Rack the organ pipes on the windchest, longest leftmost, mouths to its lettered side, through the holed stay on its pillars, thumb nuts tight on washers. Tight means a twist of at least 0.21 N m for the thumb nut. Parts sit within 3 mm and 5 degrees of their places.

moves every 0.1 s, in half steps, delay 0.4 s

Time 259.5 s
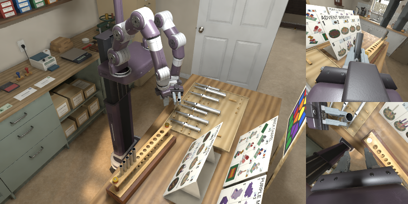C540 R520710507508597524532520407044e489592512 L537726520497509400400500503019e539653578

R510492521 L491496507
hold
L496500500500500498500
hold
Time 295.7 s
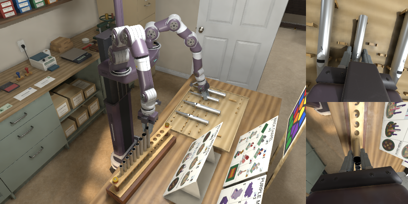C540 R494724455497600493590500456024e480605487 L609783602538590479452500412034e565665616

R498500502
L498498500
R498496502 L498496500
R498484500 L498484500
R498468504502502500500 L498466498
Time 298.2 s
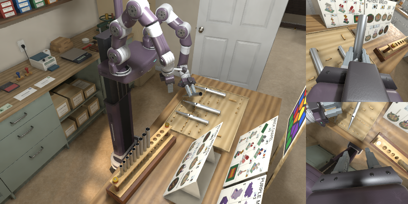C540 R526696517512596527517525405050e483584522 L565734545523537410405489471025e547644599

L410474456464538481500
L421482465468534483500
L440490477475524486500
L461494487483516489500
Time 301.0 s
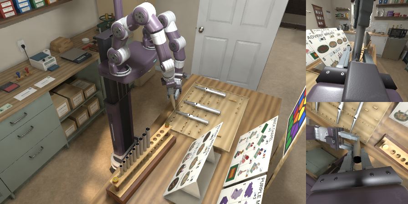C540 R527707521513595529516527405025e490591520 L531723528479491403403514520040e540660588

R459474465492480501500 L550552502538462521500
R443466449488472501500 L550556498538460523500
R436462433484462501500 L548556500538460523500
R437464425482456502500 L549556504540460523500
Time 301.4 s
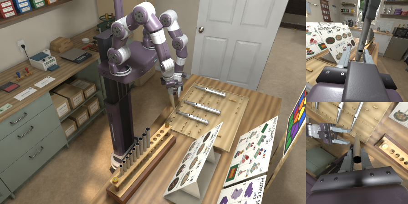C540 R526706521512595529519526405025e490590519 L538728538489499401401507511040e544660596

R445466416480454502500 L551556506540460521500
R450472410478452504500 L551554508540460521500
R456478403478452504500 L549554508540458523500
R459484401480452504500 L549554508540458523500
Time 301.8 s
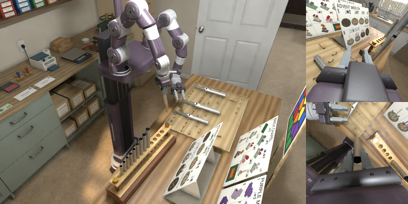C540 R515699509506597523539518410025e482585519 L548739537514525404402492483036e544657592

R465490399480456504500 L547554508540460523500
R469496398480458502500 L545554512540460523500
R476502404482464502500 L543552512540460521500
R483504415486470501500 L541550512540460521500
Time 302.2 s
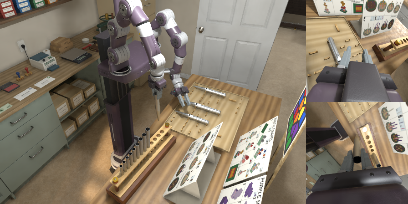C540 R505694490500599510568508427025e475583516 L559751538532553422413485454036e542652585

R489504437490478501500 L539546513540460521500
R493502460492486501500 L535540511536464519500
R496500482 L523528508525474516500
R500498496498498500500 L511518507515484511500
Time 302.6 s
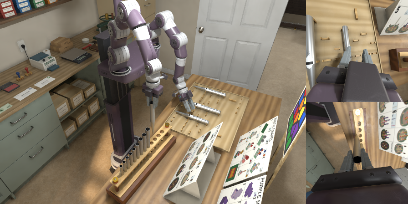C540 R499694469497600498585501448025e474584510 L569763540540576450431489428036e540650577

L505508506508492505500
hold
hold
hold
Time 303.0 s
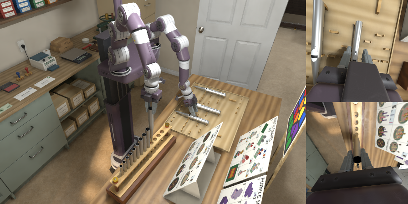C540 R498695461497600494589500455025e474586506 L576771542538589476449499414036e541652570

hold
hold
R501496506
hold
hold
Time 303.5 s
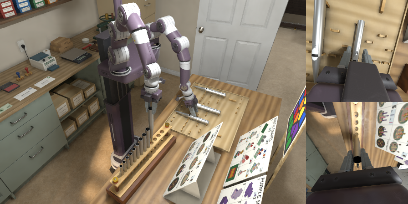C540 R498695461497600494590500456025e474587505 L576772542537591480451500413036e542653569

hold
R498514502 L498514502
R498536500 L496530500500498500500
R498558500 L496540500
R498572502 L498540500
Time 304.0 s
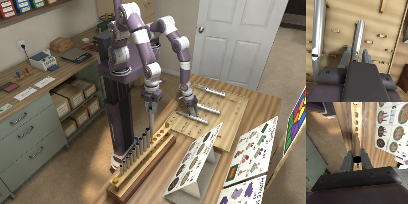C540 R498695462497600494590500456025e474586506 L576772542537591480451500413036e542653569

R498574502 L498534502
R498566502 L498524504
R498548504 L498510504
R499532506
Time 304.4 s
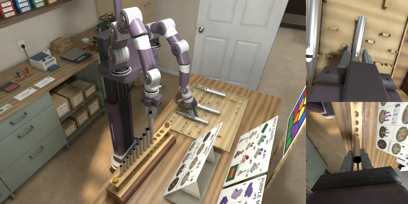C540 R498704461497600494590500455025e476590502 L576778542537591480452501412036e542658568

R498522504 L498498502
R498516502
R498512504
hold
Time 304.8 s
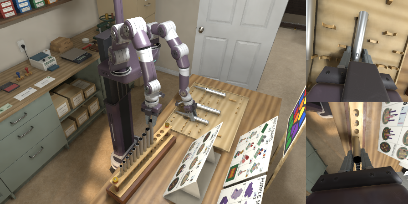C540 R498718461497600494590500456025e481599494 L576783542537591480452500412036e542664568

hold
hold
hold
hold
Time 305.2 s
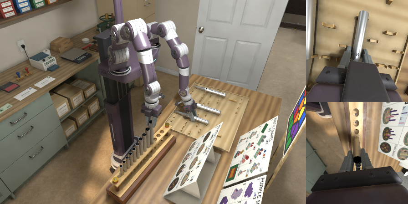C540 R498719461497600493590499456025e482600493 L575783542537590480452500412036e542664568

L500498500
hold
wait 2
R501508506
R503504508
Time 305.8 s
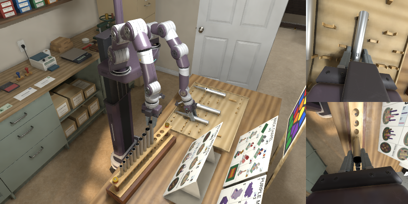C540 R498719461497600493590500456025e482600493 L576783542537591480452500412036e542664568

R501504510
R497502512
R489496511
R486496505
R488496497
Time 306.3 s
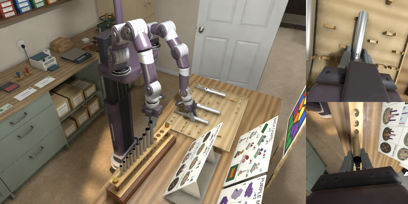C540 R499720462497600493590500456025e482601494 L576783541537591480452500412036e542664568

R491498493
R497498490
R505498494
R510498499
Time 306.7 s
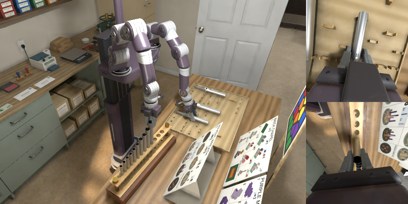C540 R498720462499600493590498456025e481600494 L576783542537591480452500412036e542664568

R512498503498498500500
R509498509
R505498514
R501498512
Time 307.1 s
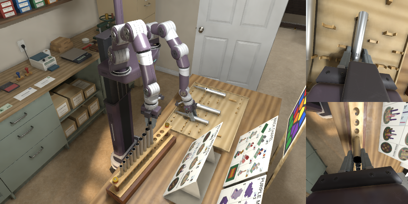C540 R498720460497600494590500456025e482601493 L576783541537591480452500412036e542664568

R497500506
R492502503
R492502501
hold
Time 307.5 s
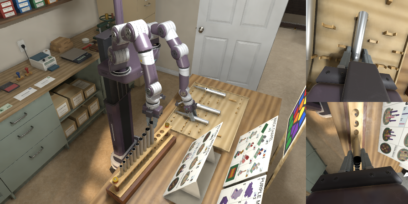C540 R499720461497600493590500456025e483601493 L576783541537591480452500412036e542664568

hold
hold
R498500504
R498504504500500500517 L498498502498500500483
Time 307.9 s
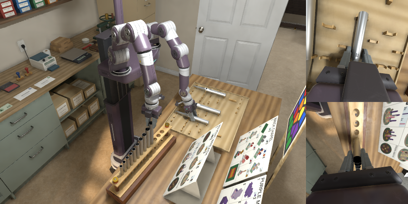C540 R498721461498600494590500456025e482601493 L576783541537591480452500412036e542664568

hold
hold
hold
R498496502 L500496502
R498484502 L500482502
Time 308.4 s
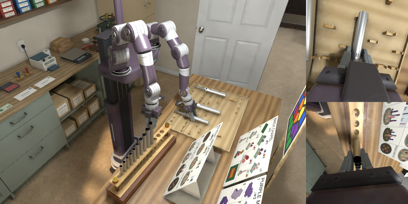C540 R498721461498600494590499456042e482602492 L576783542537590479452500412026e542664568

R501466506500502500500 L498464500
R508450523504510500500 L493442491494506497500
R518444549508522499509 L488424479487514491500
R530450574512534499500 L481414464477524486500
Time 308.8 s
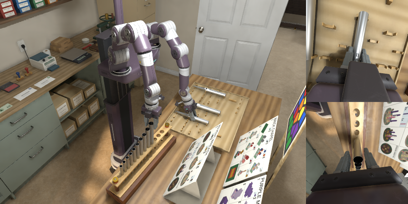C540 R498721461497600494590500456042e482601493 L576782542537590479452500412026e542663568

R540460591518542498500 L472414452468532481500
R545464599520548498500 L461416447464538479500
R547466598520548498500 L455420448462540479500
R547466598522548498500 L452422452462540479500
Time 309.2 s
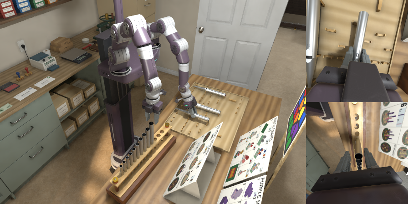C540 R501711467497600497585501447051e481594501 L574769538540587471446497416026e539651570

R547466600522548496500 L448424460462540479500
R545464601522548496500 L445426469462540479500
R545464599520548496500 L444430475460540477500
R544466593520546498500 L442436483460540477500
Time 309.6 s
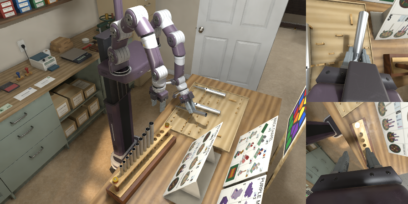C540 R509705484499600508566507425051e482590508 L567754529540573445428489432026e535645573

R539470583520542498500 L441440489460538479500
R531476562514532497500 L441446495462540479500
R520484540510520497500 L440452501462540477500
R508490521 L440458507460540477500
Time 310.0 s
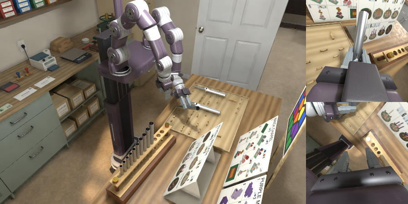C540 R520697506507597522533519407051e482585519 L555738521529546416408488462026e533643577

R501496510504504500500 L441464511460540479500
L447472517464536479500
L454482520468532481500
L466488519475526486500
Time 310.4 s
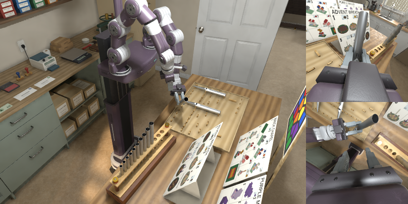C540 R526693517513595528515526405051e481583523 L543727520508519402400496491026e535649581

L477492514483518491500
L489496507492508495500
L494498503496502498500
hold
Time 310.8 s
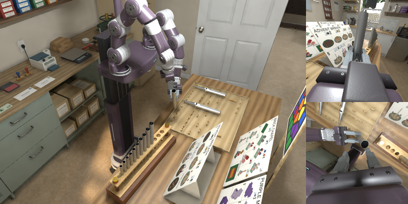C540 R526693518513595529514527405051e481583523 L533723523487498401401509512026e537656584

hold
hold
hold
R498498500 L498500504
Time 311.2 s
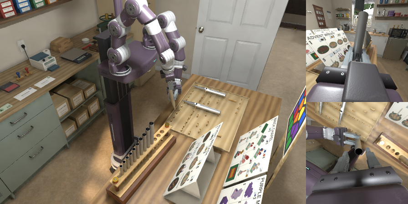C540 R526693518513595529514527405051e481583523 L530722524479490403403515519026e538659585

hold
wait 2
R498514504500498500500
R499530508
R501542512 L498498502
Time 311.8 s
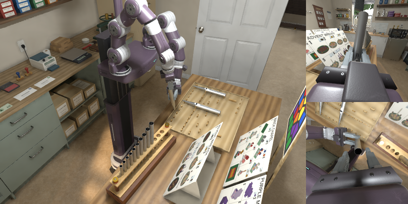C540 R526693518513595529514527405051e481583523 L530722525479490403403515519026e538660585

R503544514500498500500
R503538514
R503528510500500500460
R501514506500502500460
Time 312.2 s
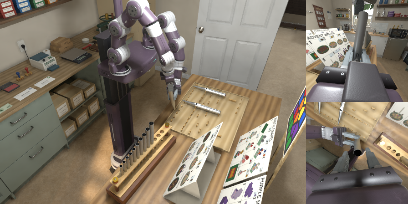C540 R526698519512595529515527405051e485586521 L530722525479490403403515519026e538660585

R498504504500502498465
R498500502500500498500
R498500502 L498496500500500500515
hold
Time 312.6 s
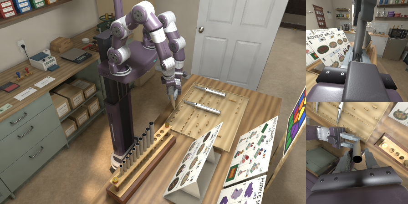C540 R527705520511595530515528405027e489590520 L530722525479490403403514519026e538660585

hold
hold
L498500504
L502500518
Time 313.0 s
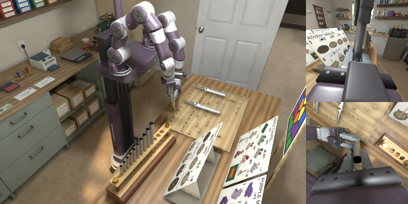C540 R527705521512595530515528405026e489590520 L530722525479491403403515519039e538660585

L505502538
L515506563502498500500
R496496502 L527514582504494504500
R488490495496494500500 L550524586513486509500
R475480484494486501500 L571536580523476514500
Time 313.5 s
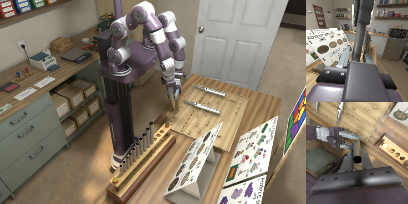C540 R527705520512595530515528405026e489590520 L531722527479491403403514519041e540660588

R457468466490474501500 L581542573530470518500
R441460447486462501500 L582544571530468518497
R438456429480454502500 L582544571532468517500
R441460419478448502500 L583544573532468519500
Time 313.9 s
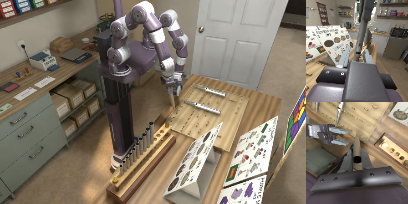C540 R525704520511595528518526405026e487588520 L539726543487497401401509513041e548660603

R450466412478446504500 L583544575532468519500
R458474407476446504500 L585544577532468517500
R463484401476446502500 L585546577534466517500
R469490394478448502500 L583546579534466519500
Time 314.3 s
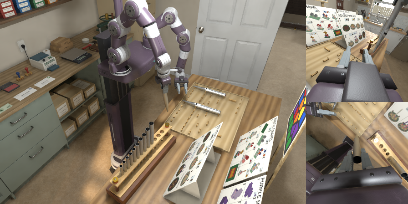C540 R516697510505597522539518410026e480584520 L554735556505514401400497494038e552658614

R475498396480454502500 L581544579534468519500
R484504403482460502500 L581544581534468517500
R490506427486470501500 L579544581534466517500
R494502452490482501500 L579544583532466519500
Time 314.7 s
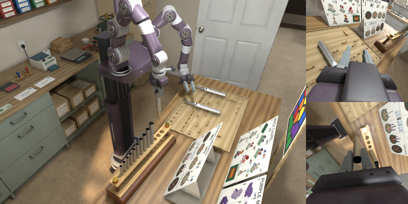C540 R507692491498600507571506430026e474582518 L572744572524537410405488470038e554654625

R494500476494490501500 L580542585532466519500
R497498492 L580542585534466519500
L575542584534468517500
L575540584534468517500
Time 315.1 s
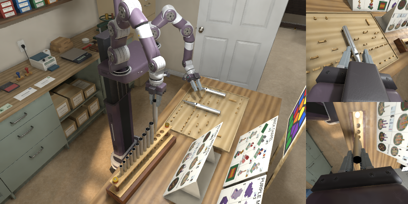C540 R504693472497600496588501452026e475584511 L588754588536559428416486447038e557651630

L573538580532468517500
L567532575529470516500
L549524558523476512500
L531514537517484507500
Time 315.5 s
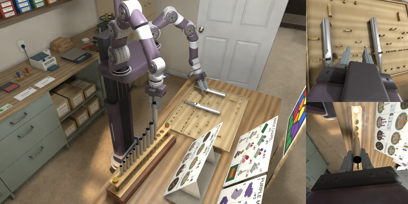C540 R503693469497600493590500456026e475585510 L607764607540579454435490425038e563653631

L516504519510492503500
hold
hold
hold
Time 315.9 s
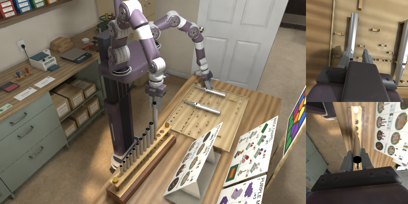C540 R503693469497600493590500456026e475585510 L619771621538589476450498413038e569656631

hold
hold
hold
R496498498 L498498498
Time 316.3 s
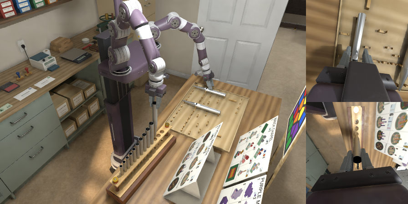C540 R503693469497600493590500456026e475585510 L620771622537591479452500412038e570656631

hold
hold
hold
R498516500 L498514500
R498536498 L500530500
